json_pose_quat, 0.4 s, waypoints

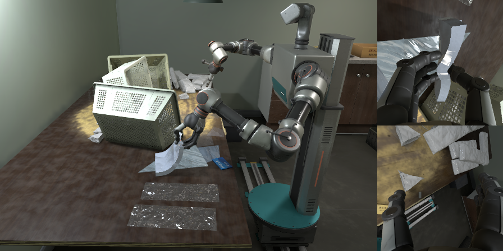R 459 -498 930, 21 -66 -72, -26 -75 61, 126, tips 0 -75 145, 23 74 147, 0 74 147, -23 74 147. L 625 370 858, 49 6 -87, 86 11 49, 14, tips 0 19 143, 23 -7 145, 0 -13 145, -23 -5 144. Base. Camera 586 1458 1429, 1 -91 -41, -100 -1 1
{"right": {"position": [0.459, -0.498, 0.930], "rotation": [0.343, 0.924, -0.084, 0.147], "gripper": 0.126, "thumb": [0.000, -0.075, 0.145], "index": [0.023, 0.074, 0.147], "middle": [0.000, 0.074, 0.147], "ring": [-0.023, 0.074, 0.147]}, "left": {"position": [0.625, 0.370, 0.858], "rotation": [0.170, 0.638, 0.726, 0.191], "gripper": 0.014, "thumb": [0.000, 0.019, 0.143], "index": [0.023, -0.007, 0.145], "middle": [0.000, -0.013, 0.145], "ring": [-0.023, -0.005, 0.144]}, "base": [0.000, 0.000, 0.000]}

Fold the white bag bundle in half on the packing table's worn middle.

{"right": {"position": [0.459, -0.498, 0.929]}, "left": {"position": [0.655, 0.374, 0.914], "rotation": [0.176, 0.637, 0.723, 0.201], "gripper": 0.000, "thumb": [0.000, -0.010, 0.129], "index": [0.023, 0.005, 0.139], "middle": [0.000, 0.005, 0.139], "ring": [-0.023, 0.005, 0.139]}}
